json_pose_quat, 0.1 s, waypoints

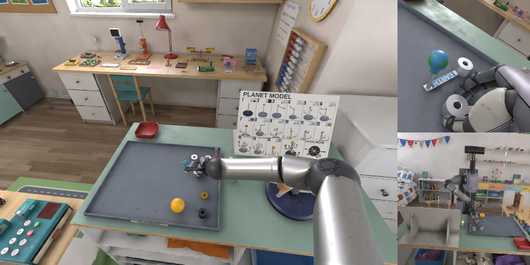R 586 -69 825, 10 36 -93, 97 -25 0, 28, tips 12 18 104, 19 58 106, 5 59 106, -8 36 47. Base. Head -8 41. Camera 135 -13 1440, 75 -10 -66, -14 -99 0
{"arm": {"position": [0.586, -0.069, 0.825], "rotation": [0.117, -0.777, -0.599, -0.152], "gripper": 0.028, "thumb": [0.012, 0.018, 0.104], "index": [0.019, 0.058, 0.106], "middle": [0.005, 0.059, 0.106], "ring": [-0.008, 0.036, 0.047]}, "base": [0.000, 0.000, 0.000], "head": [-0.139, 0.714]}

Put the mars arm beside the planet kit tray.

{"arm": {"position": [0.586, -0.069, 0.826], "rotation": [0.119, -0.775, -0.601, -0.152], "gripper": 0.050, "thumb": [0.013, 0.004, 0.104], "index": [0.019, 0.073, 0.106], "middle": [0.005, 0.073, 0.106], "ring": [-0.008, 0.035, 0.051]}, "base": [0.001, 0.000, 0.000]}
